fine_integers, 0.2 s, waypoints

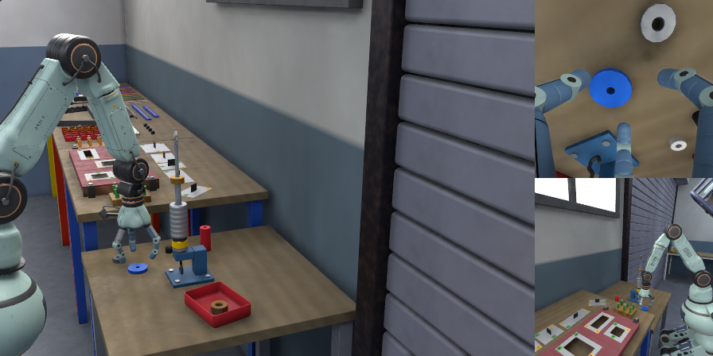R 329 60 44, -1 0 -100, 97 26 -1, 77, tips 0 -46 147, 40 23 147, -41 23 146. Base. Camera -319 -1431 753, 57 77 -29, 80 -60 0
32910,5952,4430,-19114,-24904,120,7689,0,-4599,14692,4026,2320,14659,-4059,2345,14642,0,0,0

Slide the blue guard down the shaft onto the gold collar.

32864,5987,3866,-19120,-24909,-15,7702,0,-4613,14693,4036,2319,14652,-4033,2322,14675,-9,-5,0
